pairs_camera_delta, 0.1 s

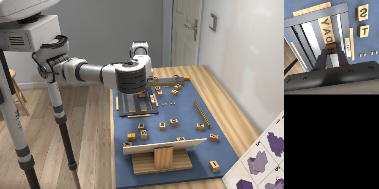R -4 -10 1251, 2 86 50, 99 -8 10, 29. Base. Camera 677, -3 -86 -50

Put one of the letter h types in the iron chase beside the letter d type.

position x=+0 y=+2 z=+2 rotation rx=-0.2 ry=+0.7 rz=-0.1 grip=-6 | base forward=+0 left=+0 turn_left=+0.0
